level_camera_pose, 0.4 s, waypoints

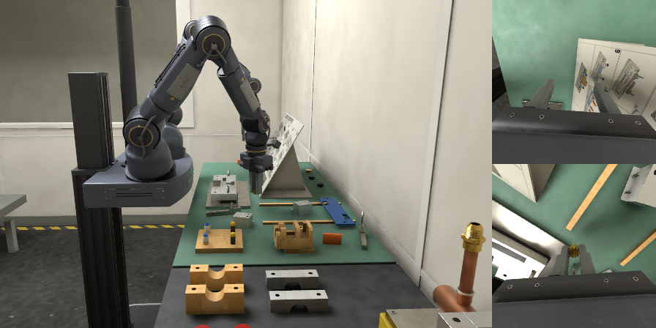R 33 384 1218, 0 100 -1, 67 -1 -74, 17. L 29 288 1664, 1 100 0, 100 0 3, 68. Base. Camera 449, 0 24 97, 100 0 0
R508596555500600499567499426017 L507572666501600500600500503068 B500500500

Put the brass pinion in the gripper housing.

R492592578500600500597500475000
